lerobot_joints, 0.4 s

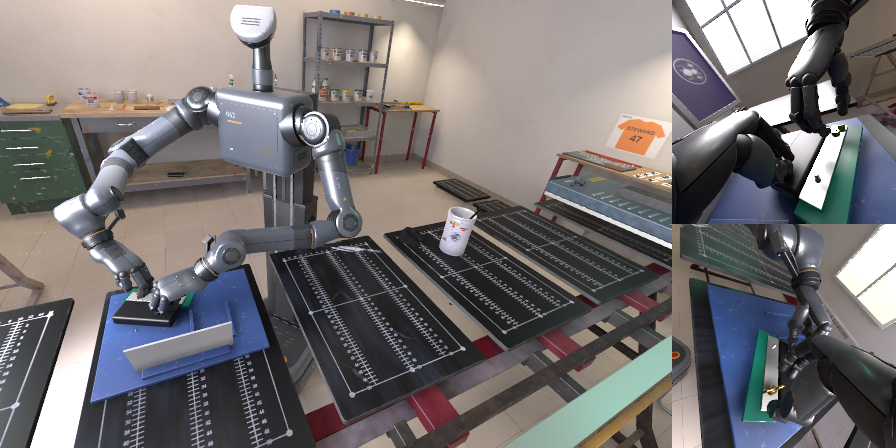R joints 46 39 -51 90 85 -65 -47, 560 -47 59, 0 -1 -100, -2 100 -1, 44, tips 17 17 123, 26 77 125, 6 77 124, -13 40 66. L joints 9 31 -38 107 16 -36 36, 564 55 42, 20 -38 -90, -90 29 -32, 0, tips 16 -41 122, 24 -52 125, 6 -49 123, -13 -41 61. Torso joints 767. Base. Camera 918 651 648, -80 -33 -50, -42 90 8
{"right_j1.pos": 46.2, "right_j2.pos": 39.4, "right_j3.pos": -50.9, "right_j4.pos": 90.3, "right_j5.pos": 85.5, "right_j6.pos": -65.0, "right_j7.pos": -46.6, "right_grip.pos": 46, "right_thumb_x.pos": 17.1, "right_thumb_y.pos": 16.7, "right_thumb_z.pos": 123.4, "right_index_x.pos": 26.3, "right_index_y.pos": 77.1, "right_index_z.pos": 124.6, "right_middle_x.pos": 5.6, "right_middle_y.pos": 76.7, "right_middle_z.pos": 124.3, "right_ring_x.pos": -13.1, "right_ring_y.pos": 40.3, "right_ring_z.pos": 66.2, "left_j1.pos": 9.2, "left_j2.pos": 31.2, "left_j3.pos": -38.2, "left_j4.pos": 106.7, "left_j5.pos": 16.3, "left_j6.pos": -36.4, "left_j7.pos": 36.1, "left_grip.pos": 0, "left_thumb_x.pos": 16.4, "left_thumb_y.pos": -40.9, "left_thumb_z.pos": 121.9, "left_index_x.pos": 23.9, "left_index_y.pos": -52.0, "left_index_z.pos": 124.7, "left_middle_x.pos": 5.6, "left_middle_y.pos": -49.1, "left_middle_z.pos": 122.6, "left_ring_x.pos": -13.3, "left_ring_y.pos": -41.2, "left_ring_z.pos": 61.0, "t1.pos": 767.0, "forward.pos": 0.0, "left.pos": 0.0, "turn_left.pos": 0.0}

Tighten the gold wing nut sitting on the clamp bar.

{"right_j1.pos": 58.3, "right_j2.pos": 26.5, "right_j3.pos": -53.3, "right_j4.pos": 64.7, "right_j5.pos": 98.1, "right_j6.pos": -89.1, "right_j7.pos": -90.0, "right_grip.pos": 40, "right_thumb_x.pos": 17.1, "right_thumb_y.pos": 21.2, "right_thumb_z.pos": 123.4, "right_index_x.pos": 26.3, "right_index_y.pos": 74.1, "right_index_z.pos": 124.6, "right_middle_x.pos": 5.6, "right_middle_y.pos": 74.7, "right_middle_z.pos": 124.3, "right_ring_x.pos": -13.3, "right_ring_y.pos": 40.4, "right_ring_z.pos": 65.9, "left_j1.pos": 9.2, "left_j2.pos": 31.1, "left_j3.pos": -38.5, "left_j4.pos": 105.7, "left_j5.pos": 16.9, "left_j6.pos": -36.1, "left_j7.pos": 35.9, "left_grip.pos": 0, "left_thumb_x.pos": 16.3, "left_thumb_y.pos": -41.4, "left_thumb_z.pos": 121.4, "left_index_x.pos": 23.9, "left_index_y.pos": -51.1, "left_index_z.pos": 124.7, "left_middle_x.pos": 5.6, "left_middle_y.pos": -51.0, "left_middle_z.pos": 124.4, "left_ring_x.pos": -13.6, "left_ring_y.pos": -41.1, "left_ring_z.pos": 60.3, "t1.pos": 766.6, "forward.pos": 0.0, "left.pos": 0.0, "turn_left.pos": 0.0}
